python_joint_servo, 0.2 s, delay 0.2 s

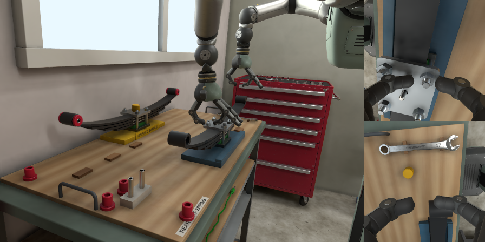R joints 117 54 -126 119 -72 7 -29, 456 -300 188, 0 -1 -100, -100 0 0, 23, tips 0 -21 128, 23 98 133, 0 20 131, -23 102 129. L joints 93 29 -112 105 -71 4 -8, 454 126 99, -12 -1 -99, 99 10 -12, 26, tips 0 23 128, 23 -102 129, 0 -21 131, -23 -102 129. Torso joints 806. Base. Camera 183 967 343, 39 -88 -26, -91 -42 5
right.servo_j([2.040, 0.947, -2.190, 2.071, -1.251, 0.124, -0.511])
right.gripper.move(0.023)
right.move_thumb(0.000, -0.021, 0.128)
right.move_index(0.023, 0.098, 0.133)
right.move_middle(0.000, 0.020, 0.131)
right.move_ring(-0.023, 0.102, 0.129)
left.servo_j([1.625, 0.499, -1.946, 1.834, -1.241, 0.069, -0.148])
left.gripper.move(0.026)
left.move_thumb(0.000, 0.023, 0.128)
left.move_index(0.023, -0.102, 0.129)
left.move_middle(0.000, -0.021, 0.131)
left.move_ring(-0.023, -0.102, 0.129)
torso.move(0.806)
base.move(0.000, 0.000, 0.000)

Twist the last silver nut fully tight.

right.move_thumb(0.000, -0.022, 0.129)
right.move_index(0.023, 0.102, 0.129)
right.move_ring(-0.023, 0.102, 0.130)
left.servo_j([1.624, 0.499, -1.947, 1.836, -1.241, 0.070, -0.152])
left.gripper.move(0.016)
left.move_thumb(0.000, 0.019, 0.129)
left.move_index(0.023, -0.102, 0.130)
left.move_middle(0.000, -0.016, 0.131)
